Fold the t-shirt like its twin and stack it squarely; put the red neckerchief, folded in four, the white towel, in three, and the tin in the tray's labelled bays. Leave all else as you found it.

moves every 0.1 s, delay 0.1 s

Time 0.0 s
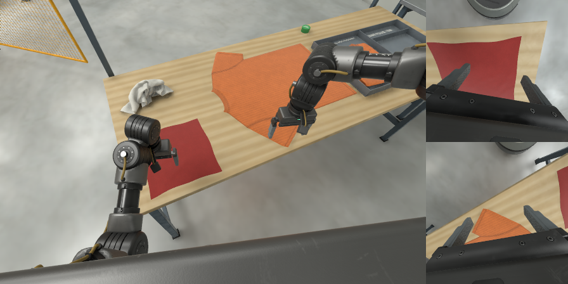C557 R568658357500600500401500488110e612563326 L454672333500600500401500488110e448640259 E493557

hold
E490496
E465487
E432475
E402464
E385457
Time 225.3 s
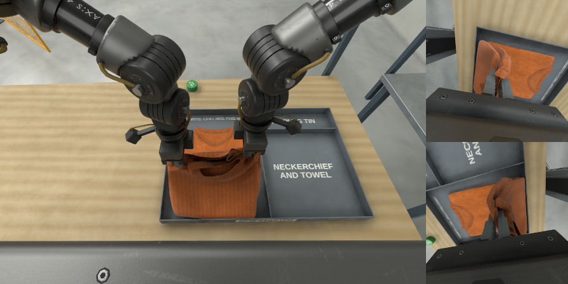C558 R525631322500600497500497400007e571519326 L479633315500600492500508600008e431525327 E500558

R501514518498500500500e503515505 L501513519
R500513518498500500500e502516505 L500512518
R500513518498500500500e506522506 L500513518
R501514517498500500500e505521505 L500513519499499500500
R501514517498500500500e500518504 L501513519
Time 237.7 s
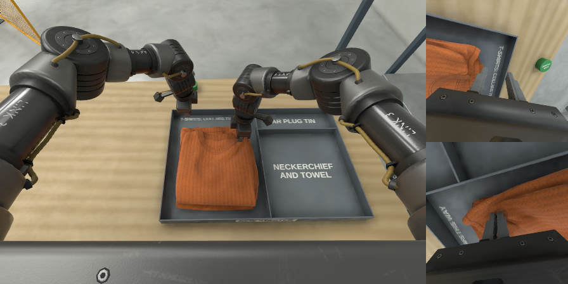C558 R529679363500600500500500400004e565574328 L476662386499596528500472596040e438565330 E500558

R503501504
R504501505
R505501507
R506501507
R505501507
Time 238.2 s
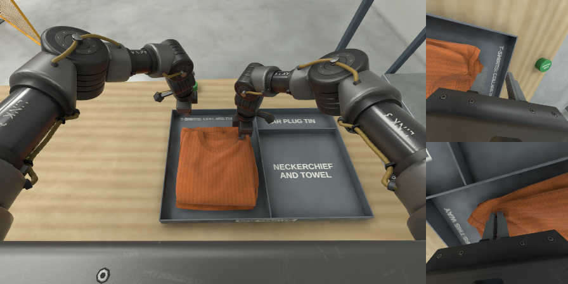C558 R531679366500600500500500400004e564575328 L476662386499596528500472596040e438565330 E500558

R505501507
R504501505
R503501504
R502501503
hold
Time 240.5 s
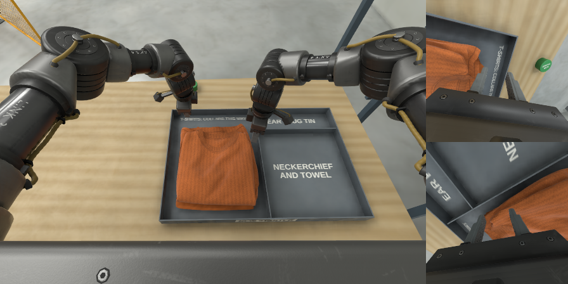C558 R542664358500600500471500404050e585564329 L476662386499596528500472596040e438565330 E500558

R502497497500502500500
hold
hold
hold
R501501496500499500500
R501503492500498500500
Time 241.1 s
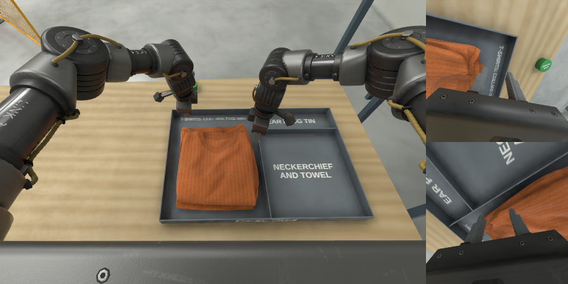C558 R542663357500600500470500405050e587563328 L476662386499596528500472596040e438565330 E500558

R501505487500496500500
R501506483500494500500
R501508479500493500500
R501509476500493500503
R501510474500492500500
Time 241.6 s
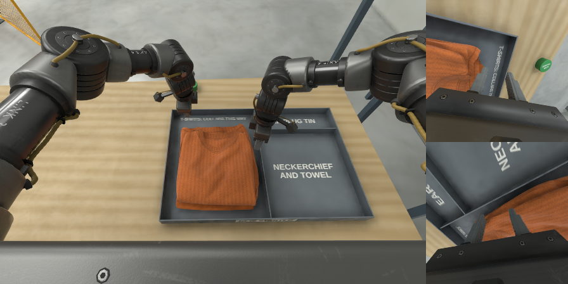C558 R543667349501600500478501402050e590566327 L476662386499596527500473596040e438565330 E500558

R502510474500492500500
R501510474499492501500e505504498
R501510474499492500500e504505498
R501510475500492500500e505507497
R502511476500492500500e504508497
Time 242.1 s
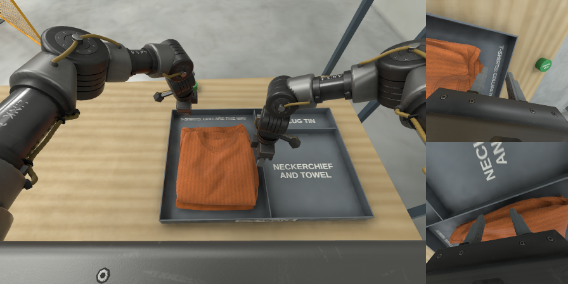C558 R544672334500600500494500400053e593569326 L476662386499596528500472596040e438565330 E500558

R502512482500494500500
R501512489500496500500
R500511494
R500509497
R500506499
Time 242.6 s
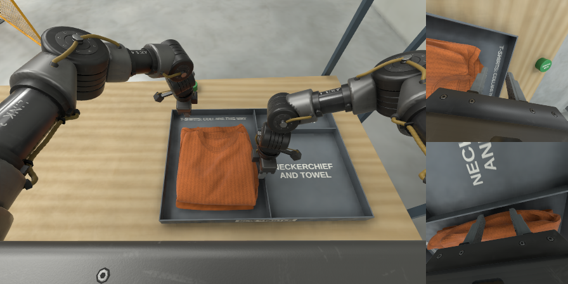C558 R544678328500600500501500400053e594573324 L476662386499596527500473596040e438565330 E500558

hold
hold
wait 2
R500501500
R500503500
R500505500
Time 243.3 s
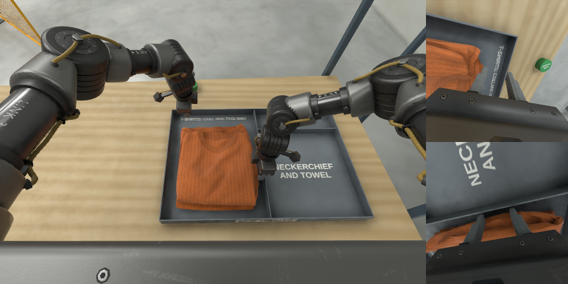C558 R544680328500600500501500400053e594574324 L476662386499596528500472596040e438565330 E500558

R499505500
R499505500
R499506500
R500506500
R500505500
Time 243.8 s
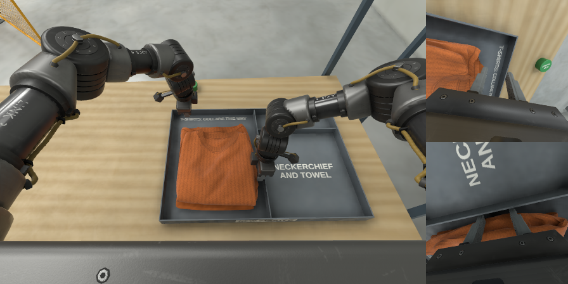C558 R544683328500600500501500400053e593576324 L476662386499596528500472596040e438565330 E500558

R500504500
R500503499
R500502499
hold
hold
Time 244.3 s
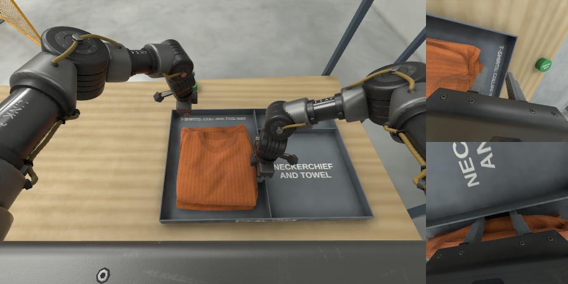C558 R544684328500600500501500400053e593578324 L476662386499596528500472596040e438565330 E500558

hold
R499500500
R498499500
R497499500
R496499500
R495500500
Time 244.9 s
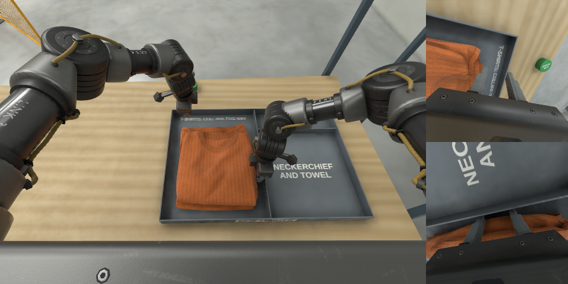C558 R543684328500600500501500400053e592578324 L476662386499596528500472596040e438565330 E500558

R494500500
R494500500
R494499500499500501500
R494498500
R495498500500500500500
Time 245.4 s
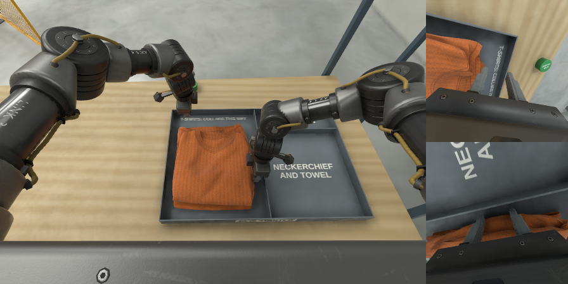C558 R540684328500600499500499400053e590578324 L476662386499596528500472596040e438565330 E500558

R496498500
R496498499
R496498499
R497499500
hold
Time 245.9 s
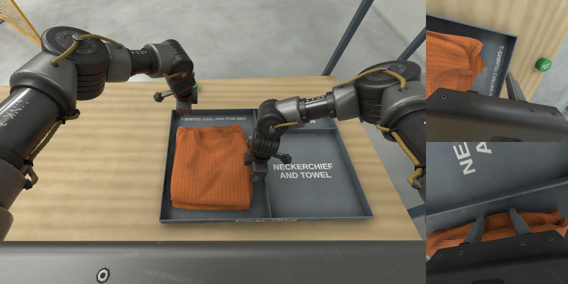C558 R538683328500600500500500400053e588578325 L476662386499596528500472596040e438565330 E500558

hold
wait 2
R502497500 L496497496499500500500
R503493500 L491495491498500500500
R505489500 L486492485496500500500
R507486499 L482491480495500499500
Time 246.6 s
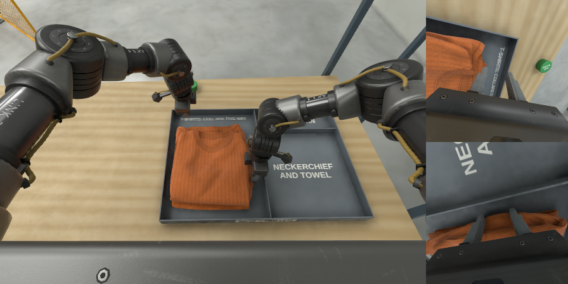C558 R540680328500600500500500400053e590576325 L473660382499597525500475597040e434563330 E500558

R509483500 L478492474495500500500
R510481502 L476494468494500500500e468487498
R510481503e510482501 L477494465494500500500
R511480503 L476495464494499500500
R510480503 L476496463495499500500
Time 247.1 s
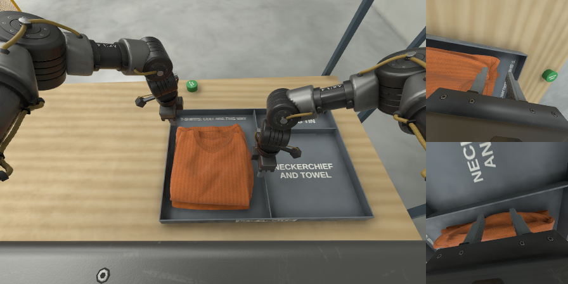C558 R544672329500600500500500400053e596568325 L463657368499599517500483599040e417557328 E500558

R509481503 L476497463495499499500
R509481503 L477497463494499499500
R510481503 L477497464494499500500
R510481503 L477496464495499500500
R510481503 L477496464495499500500
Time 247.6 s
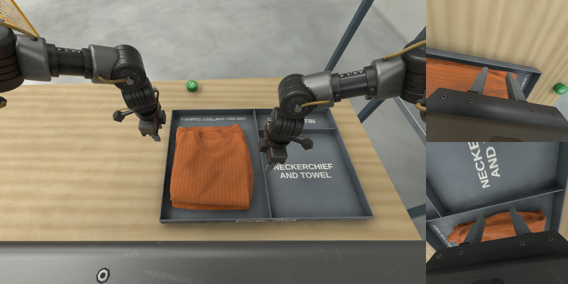C558 R550661331500600500500500400053e602560324 L449655347500600507498493600040e400556323 E500558

R508483503 L480497467495499500500
R506486502 L483498473496500500500e481496491
R505490502 L487498480496500500500e486496493
R505493501 L491498486e490496495
R503496501 L496499492
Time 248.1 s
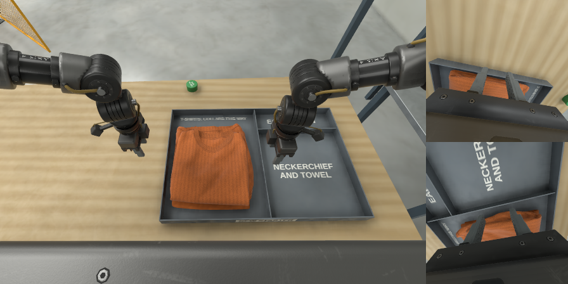C558 R553654332500600500500500400053e606555323 L442654335500600501497499600040e391554319 E500558

hold
hold
hold
hold
B500500502
B500500506
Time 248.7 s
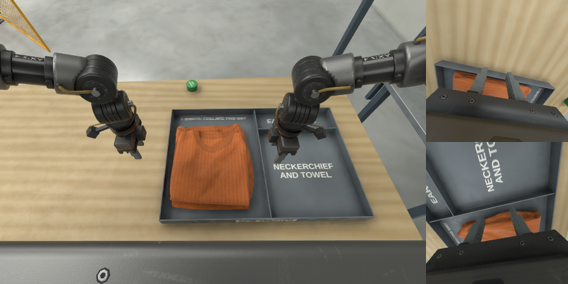C558 R553653332500600500500500400053e606554323 L441653334500600501497499600040e390553319 E500558

B500500513
B500500519
B500500525
L498500499 B500500532
R499500500 B500500538
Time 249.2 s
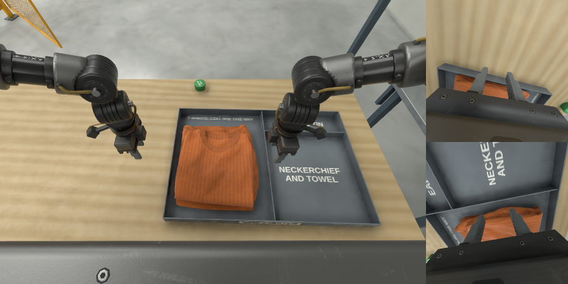C558 R553653332500600500500500400053e605554323 L441653333500600500497500600040e390553318 E500558

B500500544
B500500549
R499499500 B500500554
B500500558
L499500499 B500500563
